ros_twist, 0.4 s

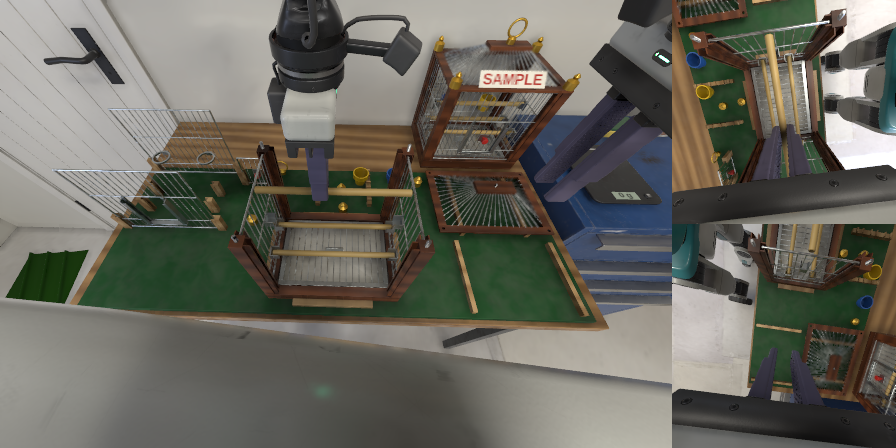R 397 -257 1103, 0 0 -100, 100 9 0, 23. L 388 63 1059, 0 0 -100, -100 -10 0, 11. Base. Head 7 57. Camera 139 8 1349, 54 7 -84, 12 -99 0

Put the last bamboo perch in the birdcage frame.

right_twist: {linear: {x: 0.000, y: 0.000, z: 0.000}, angular: {x: 0.00, y: 0.00, z: 0.00}}
right_gripper: {position: 0.023}
left_twist: {linear: {x: 0.002, y: 0.000, z: -0.142}, angular: {x: 0.00, y: 0.00, z: 0.00}}
left_gripper: {position: 0.000}
cmd_vel: {linear: {x: 0.000, y: 0.000}, angular: {z: 0.000}}
head: {pan: 0.00, tilt: 0.00}
